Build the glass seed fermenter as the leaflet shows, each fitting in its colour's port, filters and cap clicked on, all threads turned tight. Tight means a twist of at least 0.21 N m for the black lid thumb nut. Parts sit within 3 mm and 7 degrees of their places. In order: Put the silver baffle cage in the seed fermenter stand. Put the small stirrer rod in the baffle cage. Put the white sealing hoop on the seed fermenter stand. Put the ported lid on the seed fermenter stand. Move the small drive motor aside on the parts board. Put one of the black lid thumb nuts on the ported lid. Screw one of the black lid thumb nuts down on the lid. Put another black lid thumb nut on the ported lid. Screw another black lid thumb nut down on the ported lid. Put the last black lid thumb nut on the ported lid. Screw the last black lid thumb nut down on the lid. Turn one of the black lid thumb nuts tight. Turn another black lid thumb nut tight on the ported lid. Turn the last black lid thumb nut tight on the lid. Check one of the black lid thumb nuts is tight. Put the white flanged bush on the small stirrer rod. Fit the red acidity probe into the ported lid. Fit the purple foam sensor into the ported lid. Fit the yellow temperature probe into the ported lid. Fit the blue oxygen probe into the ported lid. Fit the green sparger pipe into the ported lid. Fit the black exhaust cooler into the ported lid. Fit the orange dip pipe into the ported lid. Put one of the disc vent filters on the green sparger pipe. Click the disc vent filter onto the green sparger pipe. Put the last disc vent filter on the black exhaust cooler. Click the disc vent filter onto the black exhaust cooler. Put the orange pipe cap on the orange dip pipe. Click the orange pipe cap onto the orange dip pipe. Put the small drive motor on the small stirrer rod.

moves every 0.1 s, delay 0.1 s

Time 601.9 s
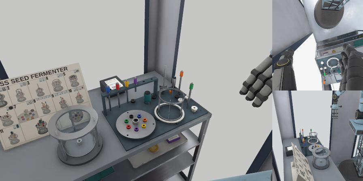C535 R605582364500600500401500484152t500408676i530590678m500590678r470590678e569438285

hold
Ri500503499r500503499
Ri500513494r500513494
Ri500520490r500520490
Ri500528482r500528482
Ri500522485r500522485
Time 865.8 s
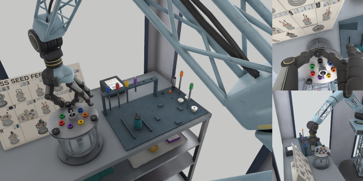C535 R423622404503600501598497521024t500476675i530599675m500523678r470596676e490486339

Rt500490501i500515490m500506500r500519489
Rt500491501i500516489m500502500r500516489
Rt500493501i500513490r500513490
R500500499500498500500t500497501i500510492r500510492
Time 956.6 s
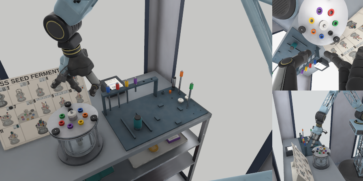C535 R449604407502599516406496535040t500467676i530625657m500531678r470625657e527467347

R531496546495500502500
R532496547495500503500
R533497548495500503500
R532497547495500503500
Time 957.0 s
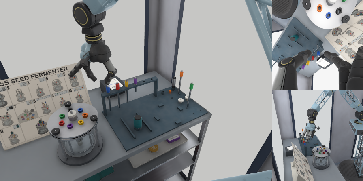C535 R460603423499599510406495535040t500467676i530625657m500531678r470625657e535471355

R530498545495500502500
R528506543496500502500
R524515537497500502500
R515526523498500501500
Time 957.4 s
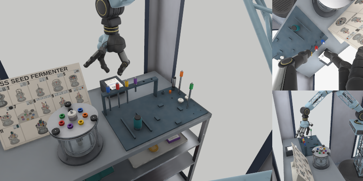C535 R472604441496600503406495535040t500467676i530625657m500531678r470625657e544478365

R505530510
R499527501
R499518500
R500511499
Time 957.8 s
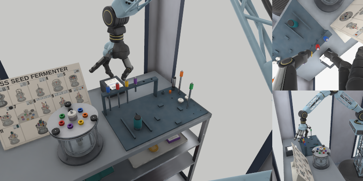C535 R474615446495600501406495535040t500467676i530625657m500531678r470625657e545486372

R500507499
R499504499
R499502500
hold
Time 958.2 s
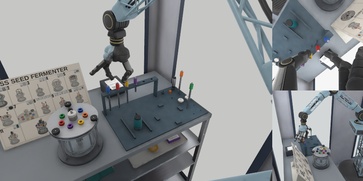C535 R474617445495600502407495535040t500467676i530625657m500531678r470625657e544487373

R500500500
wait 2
R499508499t500503500m500496500
R498515498t500505500m500495500
R498517498t500501500m500499500
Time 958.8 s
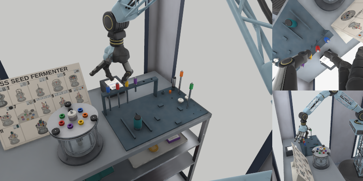C535 R474619445495600502407495535038t500468676i530625657m500530678r470625657e544488373

R499513500t500505499i500499501m500492498r500498502
R500509500t500501500i500500499m500498500r500500499
R500506500t500504499i500499500m500494498r500499501
R500504500t500510497i500497503m500485495r500496503e503503503
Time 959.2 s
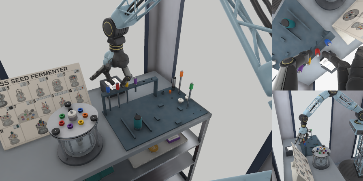C535 R473625445495600502407495535029t500472675i530622660m500524677r470624658e542491375

R500502500t500501500i500503497m500498500r500501499
Rt500498501m500505502
R500501500
hold
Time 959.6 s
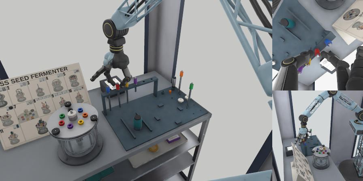C535 R473625445495600502407495535027t500473675i530624658m500523678r470624657e543492376

hold
hold
hold
hold
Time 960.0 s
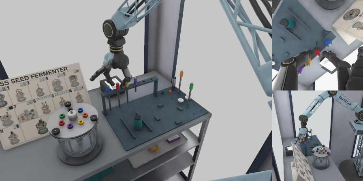C535 R473626445495600502407495535030t500472676i530625657m500525678r470624657e543492376

hold
hold
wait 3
R501501500t500503500m500497500
R502502501t500504500m500495500
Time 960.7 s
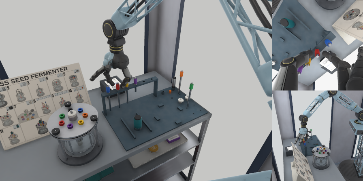C535 R473626445495600502407495535030t500472676i530625657m500525678r470624657e543492376

Rt500504500
R501499501t500504500m500495500
R500489500t500504500m500495500
R500477500t500504500m500495500
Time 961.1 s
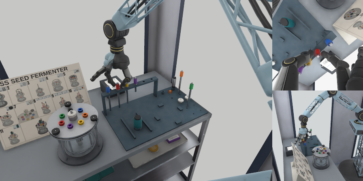C535 R473626445495600502407495535020t500477676i530625657m500520678r470624657e543491376

R500465500t500504500m500495500
R500458500t500504500m500495500
R500454500t500504500m500495500
R500453500t500504500m500495500
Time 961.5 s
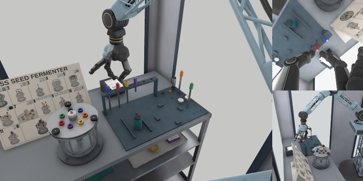C535 R473611445495600502407495535010t500481676i530625657m500514678r470624657e546484370

R500454500t500504500m500495500
R500453500t500504500m500495500
R498451498t500504500m500496500
R494451492t500504500m500497500
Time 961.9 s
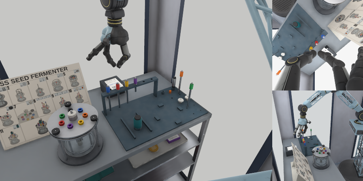C535 R473595445495600502407495535001t500485676i530625657m500509678r470625657e547478366

R484463478t500504500
R474478464t500504500e494484481
R467489455t500502499i500499501m500495498r500499501
R466492454t500503499i500495505m500494498r500496504
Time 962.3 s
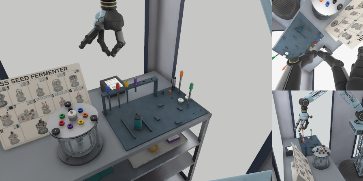C535 R468580437495600502407495535000t500488676i530625657m500508679r470625657e546471358

R466492454i500493506m500494497r500494505
R467493454i500493506r500493506
R467492454r500492506
R468493454i500495504r500492506
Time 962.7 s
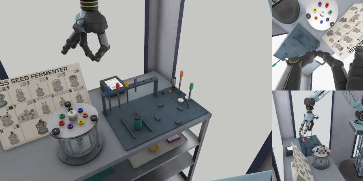C535 R452576416495600502407495535000t500488676i530618663m500507678r470619662e540464348

R467492454
R467493454t500502499i500496503m500495498r500496503
R467492455i500498501
R467493455
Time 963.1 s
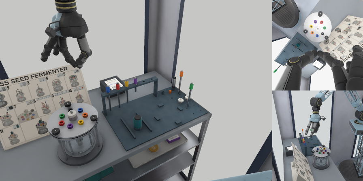C535 R439573397495600502407495535000t500488676i530614666m500507678r470612667e533460340

R468495455i500499501
R470499458i500498501m500496498r500499500
R478510470
R488521483t500502499i500499500
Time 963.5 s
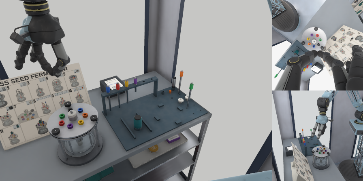C535 R428572381495600502407495535000t500488676i530613667m500507678r470611668e528459336

R497525494i500499500e494508509
R500519499
R501512500t500501499
R500507500
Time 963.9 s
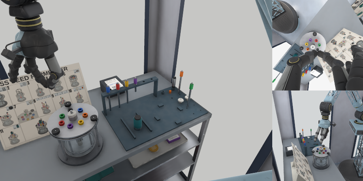C535 R425580377495600502407495535000t500488676i530610668m500507678r470610668e525462338

R500505500
hold
R501501500
hold
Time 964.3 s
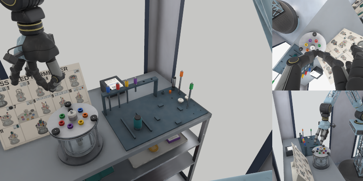C535 R425582377495600502407495535000t500487675i530610668m500507678r470610668e525463338

hold
hold
R509503512t500500499i500502499m500499499r500502499
R519507525t500493500i500507496m500507500r500507496
R528510537t500486500i500513491m500517500r500510493
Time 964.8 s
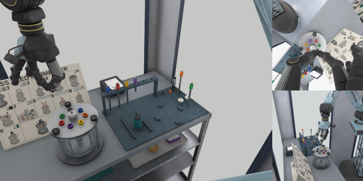C535 R425583378495600502406495535000t500487675i530610668m500507678r470610667e525463339

R532512542t500485501i500512491m500519501r500512491
R533512544i500508493m500514501
R534512545
R534512545t500498500m500502500
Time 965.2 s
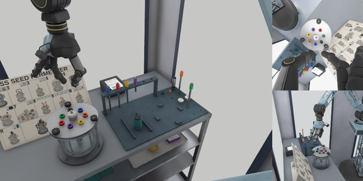C535 R437587394495600502407495535027t500474676i530623658m500524678r470623659e531465345

R534513544i500503497
R533512544m500499500
R533512544i500505496
R534512544
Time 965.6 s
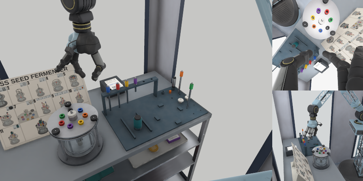C535 R451592413495600502407495535031t500472676i530622660m500526678r470625657e537469353

R534512545i500503497
R533513544e517517523
R532514543
R529519540
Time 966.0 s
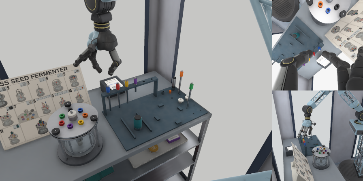C535 R466598433495600501406495535030t500472676i530625656m500525678r470625657e545477364

R524525533
R514531520
R506534510
R500528502
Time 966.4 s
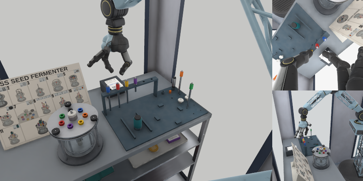C535 R474607445495600501407495535030t500472676i530625656m500525678r470625657e547483370

R498520500
R499511499
R501507499
R500504500
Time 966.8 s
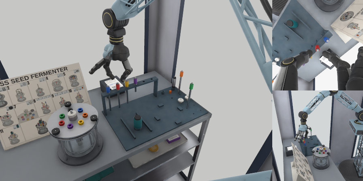C535 R474616445495600502407495535030t500472676i530625656m500525678r470625657e545487373

R500503500
hold
hold
hold
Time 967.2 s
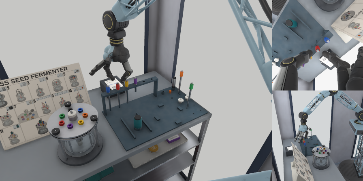C535 R474617445495600502407495535030t500472676i530625656m500525678r470625657e545488373

R499509500
R499518501
R499520500
R499515500
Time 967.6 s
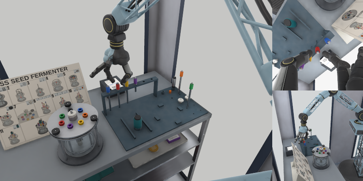C535 R474622445496600502407495535030t500472676i530625656m500525678r470625657e544490374

R499509499
R500507500
R500505500
hold
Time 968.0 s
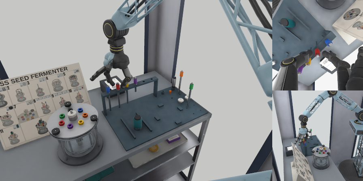C535 R473626445495600502407495535030t500472676i530625656m500525678r470625657e543492376

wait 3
Rt500504500m500496500
Rt500505500m500494500
Rt500505500
Rt500505500m500494500
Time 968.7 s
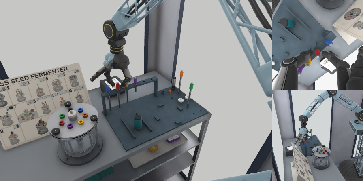C535 R473626445495600502407495535023t500475676i530625656m500522678r470625657e543492376

Rt500505500m500494500
Rt500505500m500494500
Rt500505500m500494499
Rt500503499i500499501m500494498
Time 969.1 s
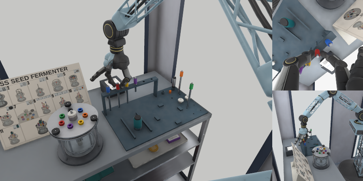C535 R473626445495600502407495535014t500479676i530625656m500517679r470625657e543492376

Rt500508497i500494505m500486494r500497503
Rt500513494i500493506m500478489r500493506
R500495500t500514494i500493506m500477489r500491507
R500484500t500514494i500492506m500477490r500492506
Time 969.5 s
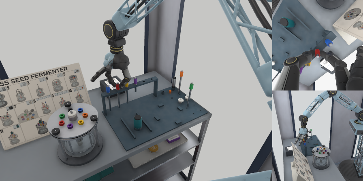C535 R473626445495600502407495535012t500480676i530621660m500516678r470622659e543492376

R500471500i500492506r500492506
R501460500i500492506r500492505
R500455501i500492505r500492505
R500453500i500492505r500492505e509482487
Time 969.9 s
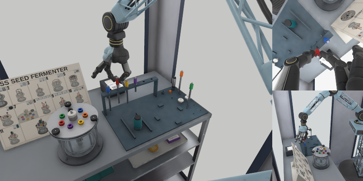C535 R473614445495600502407495535011t500481676i530611667m500516678r470610668e545485371

R500454500i500492505r500492505
R501453500i500492505r500492505
R499452499i500492504r500493504
R496449496
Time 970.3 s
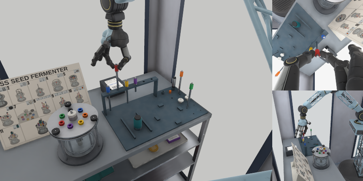C535 R474598445495600502407495535011t500481676i530603673m500516678r470602673e548480367

R489456485
R479470470i500497501
R470484459
R466491455
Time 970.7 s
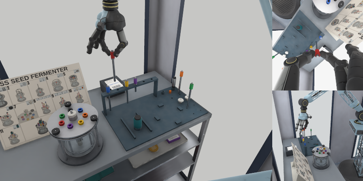C535 R468580437495600502407495535011t500481675i530596676m500516678r470598675e546470357

R466492454
R467492454
R467492453
R467492454e488491484
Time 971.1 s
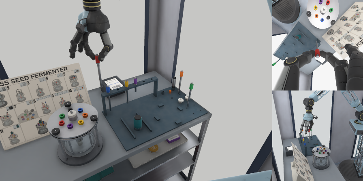C535 R456577421495600502407495535011t500481675i530595676m500516678r470598675e542466351

R468492455
R468492455
R467492454
R466492454
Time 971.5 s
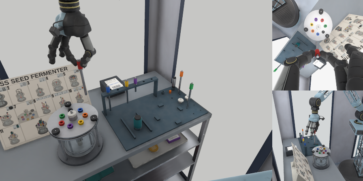C535 R443574402495600502407495535011t500481675i530595676m500516678r470598675e536462343

R468493455
R468495456499500500500
R474504464
R483517477
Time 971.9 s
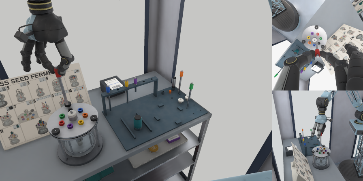C535 R429571383496600502407495535011t500481675i530595676m500516678r470598675e530460337

R493525490
R499522497
R500515499
R501508499
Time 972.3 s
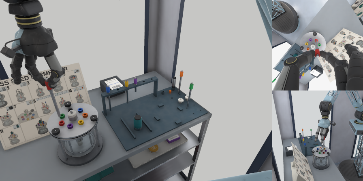C535 R425580377496600502407495535011t500481675i530595676m500516678r470598675e525462338

R501505500
R501503500
R500502500
R500501500
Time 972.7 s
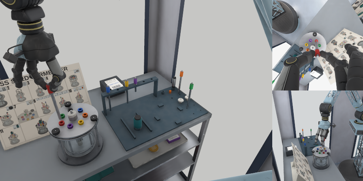C535 R425582377495600502407495535011t500481675i530595676m500516678r470598675e525462338

hold
hold
R501504500
R501508500500500501500
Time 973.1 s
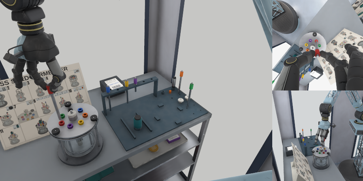C535 R425583377495600502407495535011t500481675i530595676m500516678r470598675e524463338

R501509500
R501507500
R500506500
R500506500
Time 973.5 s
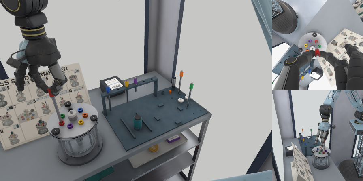C535 R425586377495600501407494535011t500481675i530595676m500516678r470598675e524463339

R500504500
R501502500
hold
hold
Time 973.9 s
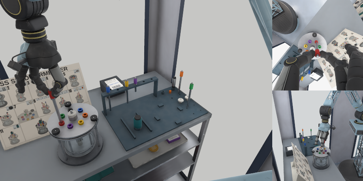C535 R425587377495600501407494535011t500481675i530595676m500516678r470598675e524464340

hold
R500506500
R500514500
R500523500e495508510
R500527499e494510511
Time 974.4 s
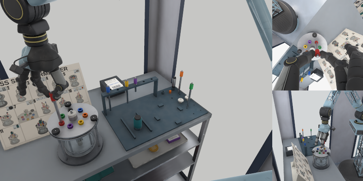C535 R425591377495600502407494535011t500481675i530595676m500516678r470598675e523465341

R501529499
R500529500
R500528499
R500527499
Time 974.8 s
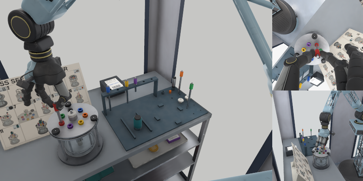C535 R425605377495600501407495535011t500481675i530595676m500516678r470598675e519470346

R501524500
R501520500
R500514500
R501510500
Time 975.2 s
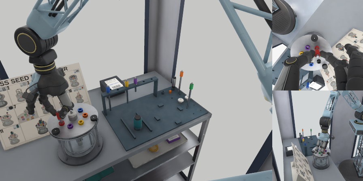C535 R425612377495600501407494535011t500481675i530595676m500516678r470598675e516473348

R501507500
R500506500
R500504500
R500502500
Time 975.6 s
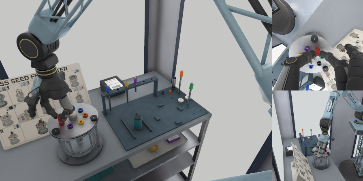C535 R425616377495600501407494535011t500481675i530595676m500516678r470598675e515475349

hold
hold
Rt500507498m500488496
Rt500499500m500499500
Rm500501500
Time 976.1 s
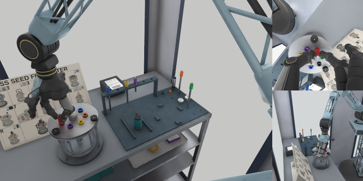C535 R425616377494600502407494535014t500480676i530595676m500517679r470598675e514475349

hold
Rt500499499m500500499
Rt500499500m500501500
Rt500495500i500502499m500505500r500502499
Rt500493500i500515492m500508499r500514492
Rt500494500i500520489m500506499r500516490
Rt500498500i500520488m500503500r500515490
